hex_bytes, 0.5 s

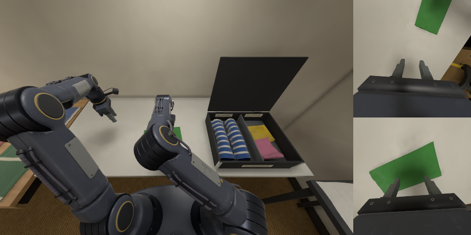R -65 605 433, -1 100 -1, 98 1 -20, 67. L -356 505 442, 14 99 0, 35 -5 -94, 39. Base. Head 0 49. Camera 687, 0 75 66, 100 0 0

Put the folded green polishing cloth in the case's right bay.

6AB7469A97D58105075D6800800800800800800A4C800800800800800
